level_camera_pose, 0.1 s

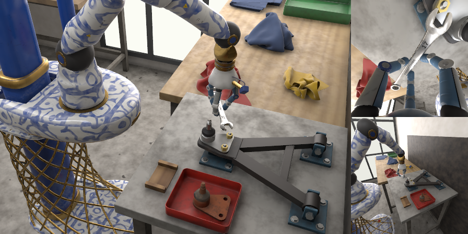R 149 713 948, 2 100 1, -100 2 -9, 34, tips 0 -10 147, 26 19 147, -26 19 147. Base. Camera 801, 0 62 78, 100 0 0
R537678487502600501400502491034t500500500i500500500m500500500 B500500500

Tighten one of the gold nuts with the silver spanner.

R537680487502600501400502491020t500508496i499495499m500495499
